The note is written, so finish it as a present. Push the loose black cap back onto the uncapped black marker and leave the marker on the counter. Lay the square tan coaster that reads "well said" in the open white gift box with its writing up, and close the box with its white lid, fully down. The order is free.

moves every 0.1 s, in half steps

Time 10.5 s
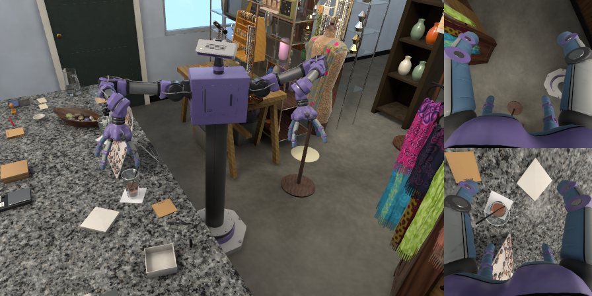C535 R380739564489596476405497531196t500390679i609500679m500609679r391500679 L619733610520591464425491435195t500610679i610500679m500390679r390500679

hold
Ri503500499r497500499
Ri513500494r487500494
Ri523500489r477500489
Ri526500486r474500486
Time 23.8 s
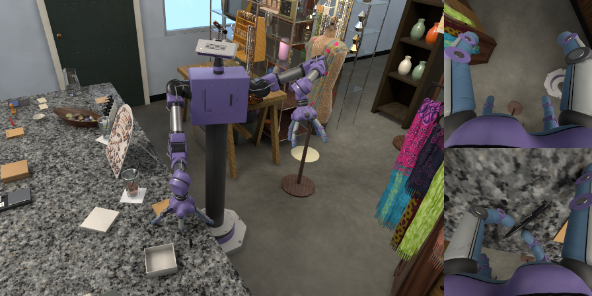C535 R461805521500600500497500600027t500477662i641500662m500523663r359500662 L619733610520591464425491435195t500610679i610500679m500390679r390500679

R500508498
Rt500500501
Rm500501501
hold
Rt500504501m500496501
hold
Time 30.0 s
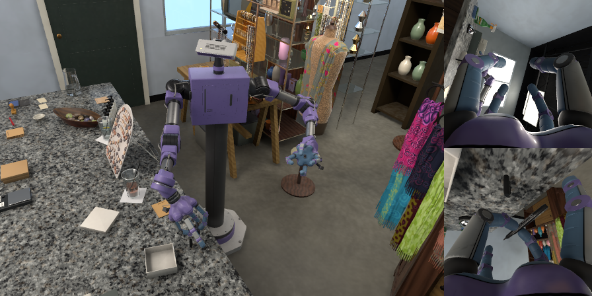C535 R483778488557578476581451532007t500487662i618500677m500513662r383500677 L605743569464474411592478469075t500547679i548500679m500452679r452500679

R512492481507520486500 L464500465516482525500
R512492481507520484500 L463498461519484523500
R510492480505520485500 L465498458521486520500
R512492479505520485500 L469496458521486520500
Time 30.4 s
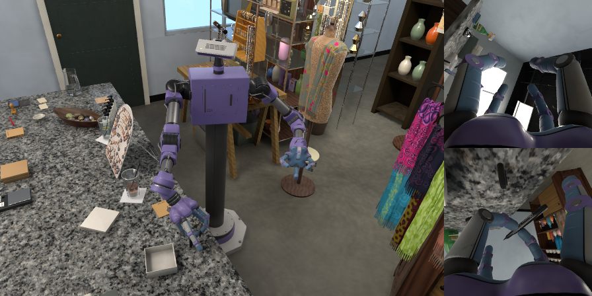C535 R486777483562573471579441517007t500487662i618500677m500513662r383500677 L598743560478481404598497478075t500547679i548500679m500452679r452500679

R512492481507520484500 L469496458523486522500
R512492481507520484500 L469494458523486524500
R510492480507518484500 L464496456524490528500
R512490479507518484500 L460498455522494528500
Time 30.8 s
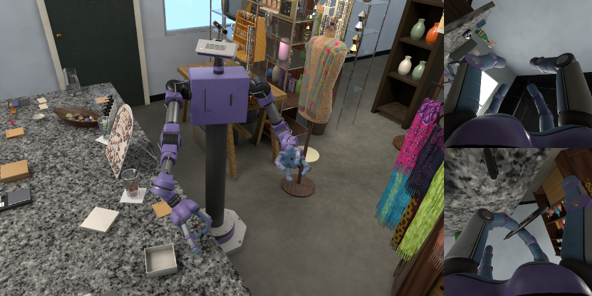C535 R488775479565568466573431503007t500487662i618500677m500513662r383500677 L592742551489494401597519488075t500547679i548500679m500452679r452500679

R512490479507520484500 L455502450522500528500
R512492481507520484500 L452506445523506530500
R510494481507518484500 L447508442522512528500
R510492481507518482500 L445510440520516526500
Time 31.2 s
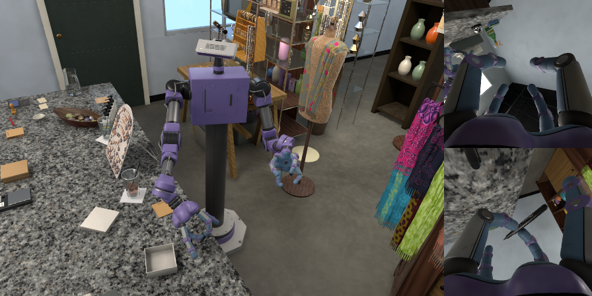C535 R491773475567563461565425491007t500487662i618500677m500513662r383500677 L582744541485505401592538488075t500547679i548500679m500452679r452500679

R512490479507518482500 L444508438518520527500
R512492481509518484500 L442508437518522527500
R512490481509518484500 L440508437520522526500
R510490481508518482500 L437508435520520526500
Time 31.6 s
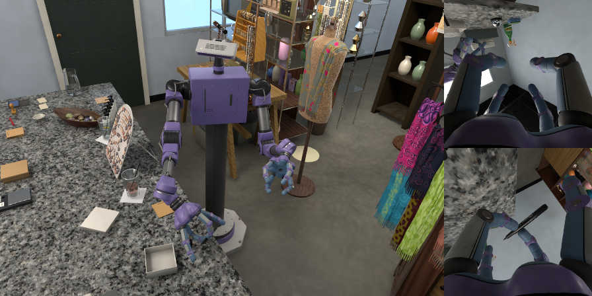C535 R494770470569556455551417477007t500487662i618500677m500513662r383500677 L567746526467514407578559481075t500547679i548500679m500452679r452500679

R511490483508518482500 L437510433519520525500
R513488483508516482500 L435512434519520525500
R513488485508516482500 L433512434521520524500
R513486485508516482500 L431512433523518524500
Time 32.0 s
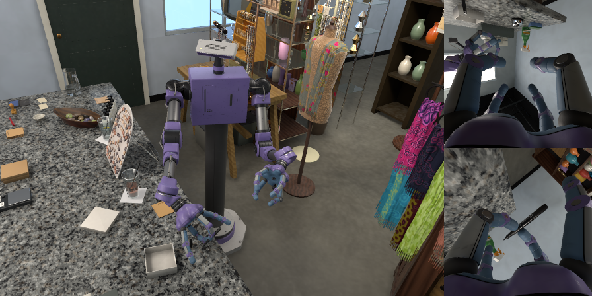C535 R496768467571550450538414467007t500487662i618500677m500513662r383500677 L554748514452519414565573480075t500547679i548500679m500452679r452500679

R511488485509516484500 L431512433523518524500
R511486485509514484500 L431514433523516524500
R510488488509512484500 L432514437523516524500
R508488490507510486500 L433512443523514522500
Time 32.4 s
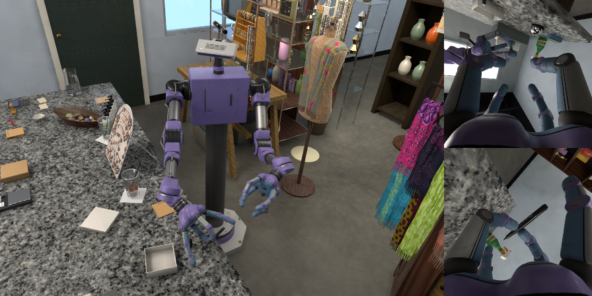C535 R499765464571545446522413457007t500487662i618500677m500513662r383500677 L536751499436523426546588487075t500547679i548500679m500452679r452500679

R507490492506508489500 L450508457518510517500
R507494494504506491500 L468506472513506512500
R504496497 L485506487508504507500
R502498498500502498500 L494504493
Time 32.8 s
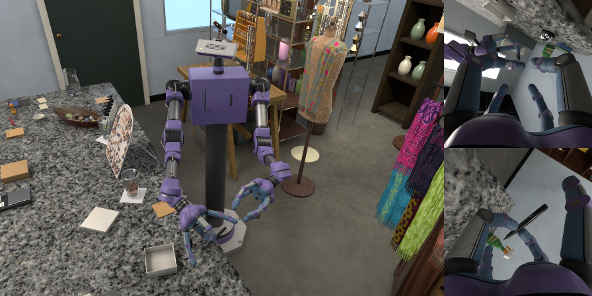C535 R500763463571543444516413454007t500487662i618500677m500513662r383500677 L529752494431524432539592493075t500547679i548500679m500452679r452500679

L500502498502500500500
hold
L502500500
hold
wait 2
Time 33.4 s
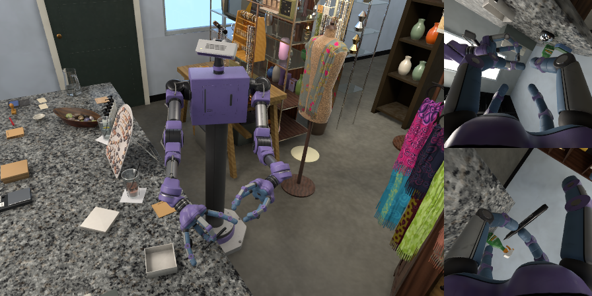C535 R500763462571542444516413454007t500487662i618500677m500513662r383500677 L529752494431525432539592493075t500547679i548500679m500452679r452500679

R508498509 L492502491t500489500i490500500m500510500r510500500
R515494515 L485506485t500488500i488500500m500512500r512500500
R521494520 L480506482t500488500i488500500m500512500r512500500
R521492520 L480508482t500488500i488500500m500512500r512500500
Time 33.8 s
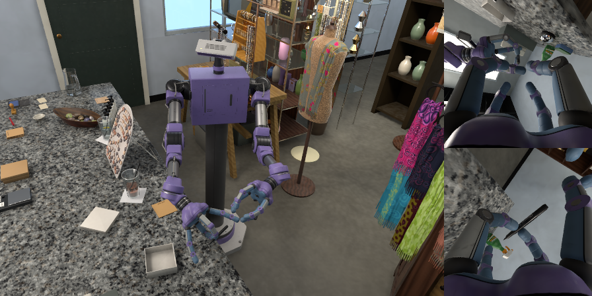C535 R502762465571542444516413454007t500487662i618500677m500513662r383500677 L526753491431525432539592493054t500536679i538500679m500462679r462500679

R521494522 L479506480t500489500i488500500m500512500r512500500
R521492520 L479508480t500497499i495500498m500505498r505500498
R521492520 L481508479t500491496i485500494m500515494r515500494
R520492518 L482506481t500497499i496500499m500504499r504500499
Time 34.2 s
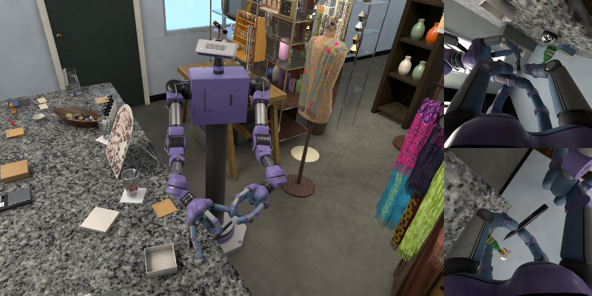C535 R507761469571542444516413454007t500487662i617500677m500513662r383500677 L522754487431524432539592493033t500527678i526500677m500474677r474500677

R518494519502500500500 L480506482t500491497i488500496m500512496r512500496
R518494517 L482506483t500488494i483500491m500517491r517500491
R511498512 L490504490t500501501i501500501m500499501r499500501
L497502496t500499500i498500500m500502500r502500500
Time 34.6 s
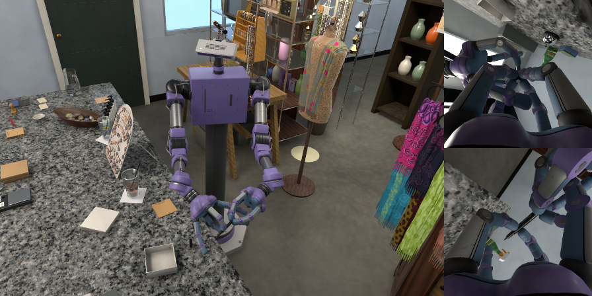C535 R510760473571543444516413453006t500487662i617500677m500513661r383500677 L519756484431524432539592493010t500516674i514500672m500487672r486500672

Ri499500500r501500500
Rt500503499 Lt500506503i508500504m500492504r492500504
Ri499500500 Lt500502504i504500505m500496505r496500505
Ri499500500 Lr492500504
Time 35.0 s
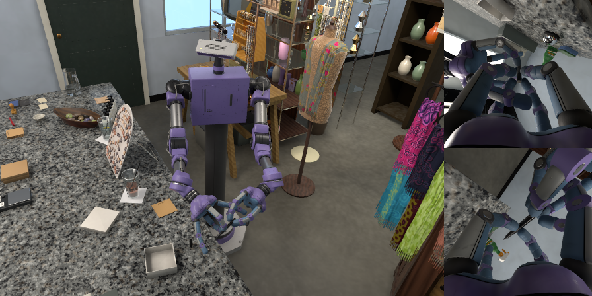C535 R510760473571543444516413453005t500488662i616500677m500513661r385500677 L518756484431525432539592493023t500522678i521500677m500480677r479500677

Rt500503498 Lt500497501i498500502m500502502
Rm501496498 Lt500495500i495500500m500505500
Lt500495500i494500500m500506500
Lt500495500i494500500m500506500
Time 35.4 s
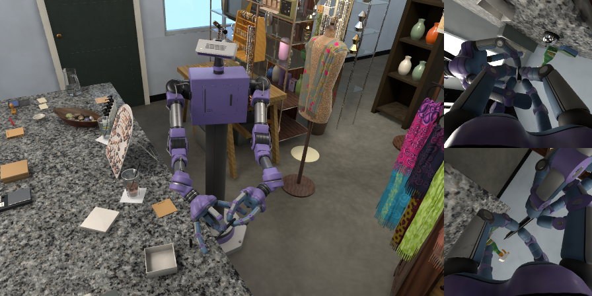C535 R510760473571543444516413453005t500488662i615500677m500513662r384500677 L518756484431525432539592493014t500517679i517500679m500483679r476500679

Lt500495500i494500500m500506500
Lt500494499i494500499m500506499
Lt500500499i493500499m500501499
Lt500496497i494500496m500507496r504500498
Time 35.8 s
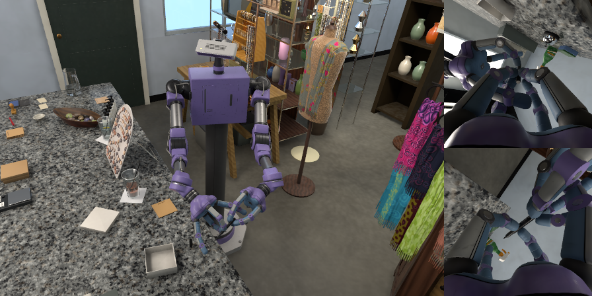C535 R510760473571543444516413453005t500488662i615500677m500513662r384500677 L519756484431525432539592493008t500514680i512500680m500486680r476500679

Lt500491495i488500493m501515492r511500495
Lt500487493i484500489m501519489r516500492
R500500500 Lt500490495i488500492m501514492r510500495
Rt500503498m500495496 Lm501514492r507500496
